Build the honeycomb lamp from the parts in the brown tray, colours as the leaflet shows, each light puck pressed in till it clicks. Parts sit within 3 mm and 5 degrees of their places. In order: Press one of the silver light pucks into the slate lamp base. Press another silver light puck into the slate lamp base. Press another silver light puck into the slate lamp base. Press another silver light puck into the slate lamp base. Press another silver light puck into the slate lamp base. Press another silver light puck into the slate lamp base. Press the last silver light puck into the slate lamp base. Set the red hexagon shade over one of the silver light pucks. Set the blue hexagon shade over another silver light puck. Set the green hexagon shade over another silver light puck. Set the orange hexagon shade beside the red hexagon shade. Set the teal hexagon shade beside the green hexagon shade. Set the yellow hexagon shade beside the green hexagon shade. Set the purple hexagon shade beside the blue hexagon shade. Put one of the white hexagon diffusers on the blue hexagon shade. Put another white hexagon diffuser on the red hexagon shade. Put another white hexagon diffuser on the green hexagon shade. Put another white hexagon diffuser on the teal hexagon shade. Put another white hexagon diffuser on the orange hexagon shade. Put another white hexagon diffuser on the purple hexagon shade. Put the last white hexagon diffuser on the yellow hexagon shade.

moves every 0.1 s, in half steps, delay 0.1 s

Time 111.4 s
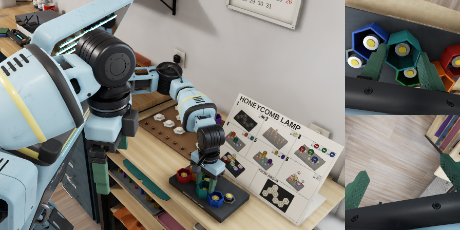C534 R478611369500600500514500599110e418582328 L538719466501600499430501572047e502650533

L500502500500500500509
hold
hold
L500496500
L500478502e500482502
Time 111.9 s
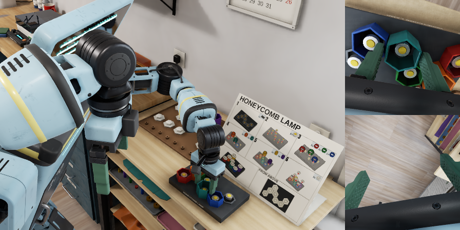C534 R478611369500600500514500599110e418582328 L538719466501600499430501572056e502650533

L498460508
L482458536
L466468570
L462478592
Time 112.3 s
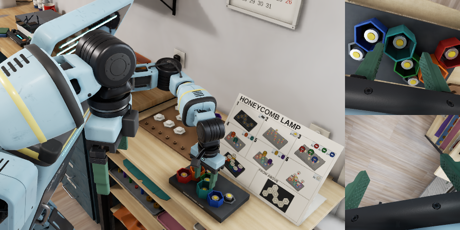C534 R478612369500600500514500599110e418582328 L536713469501600499430501572056e501646537

L464486598
L470490600e440490586
L476492600e440490574
L482494602
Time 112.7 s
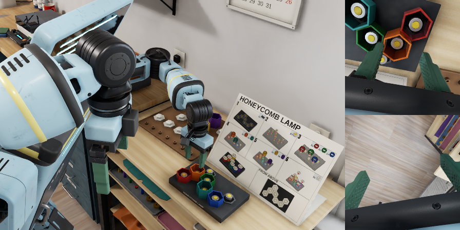C534 R478611369500600500514500599110e418582328 L529709490501600499430502572056e490645556

L486498604
L494498606
L502500604
L510500602
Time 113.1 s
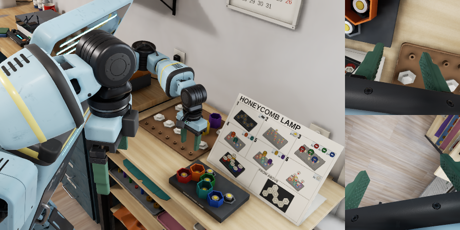C534 R478611369500600500514500599110e418582328 L526708515501600499430501572056e472645573

L516502602
L526502602
L532504600500502500500e476496514
L536506596
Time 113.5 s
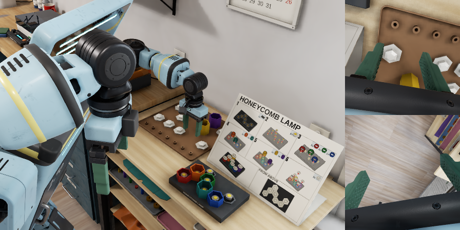C534 R478611369500600500514500599110e418582328 L530708537501600499430501572056e464646578

L542506594
L546510592
L548514582
L538518560
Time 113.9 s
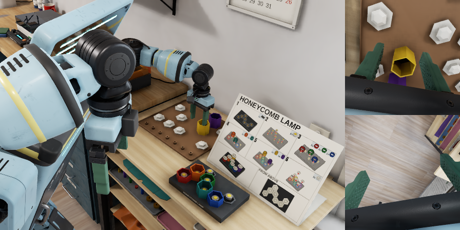C534 R478611369500600500514500599110e418582328 L537710555500600499431501572056e464646578

L526518536
L514512518
hold
hold
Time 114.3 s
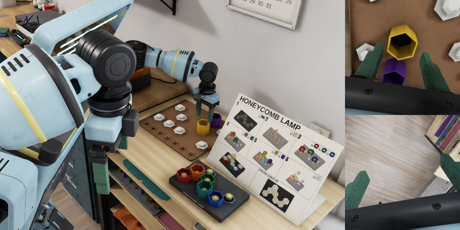C534 R478611369500600500514500599110e418582328 L543713565500600499431501572056e468647576

hold
hold
hold
L500500498
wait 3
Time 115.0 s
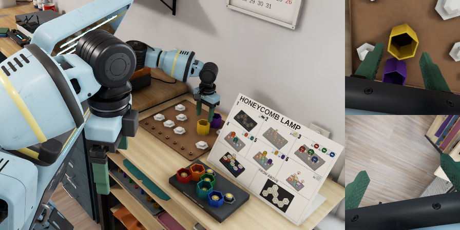C534 R478611369500600500514500599110e418582328 L543713565501600499431501572056e468647576

L500516500
L500532500
L500536500
L500532500e506502496
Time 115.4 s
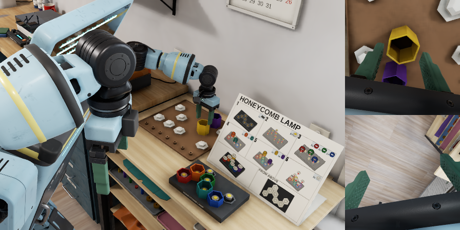C534 R478611369500600500514500599110e418582328 L543717565501600499431501572056e468648575

L500522500
L500510500
hold
hold
